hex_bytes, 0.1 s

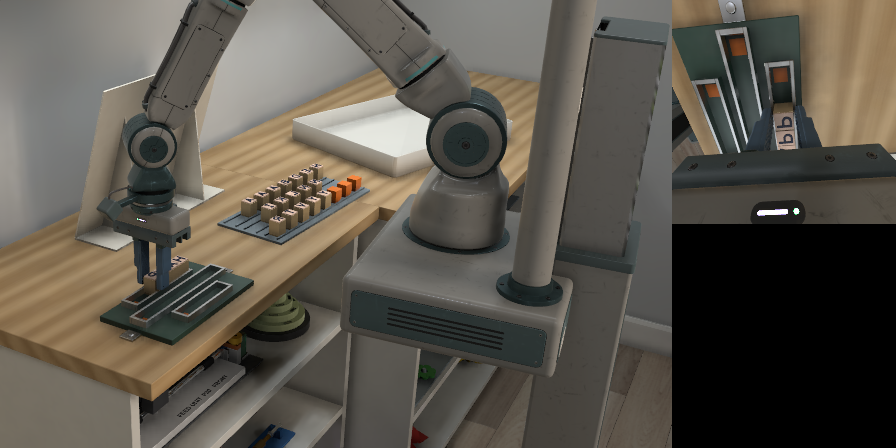R -248 668 1278, 0 100 -1, -89 0 45, 26. Base. Camera 1505, 2 40 92, 100 -5 0

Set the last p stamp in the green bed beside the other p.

800800800800800800A7E800800800
